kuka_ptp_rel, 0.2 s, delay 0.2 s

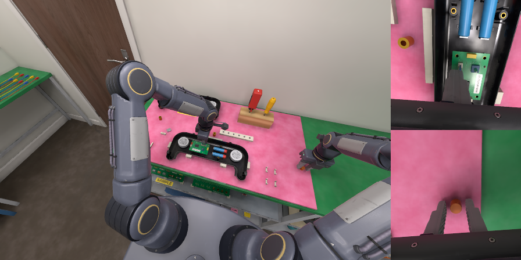R joints 24 40 0 90 -26 45 -8, 476 -402 31, 0 0 -100, 1 -100 0, 29. L joints -6 45 12 100 -39 48 -46, 465 98 66, 1 0 -100, -100 1 -1, 0. Torso joints 530. Base. Camera 42 20 717, 58 17 -79, 29 -96 0

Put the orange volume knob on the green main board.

; hold
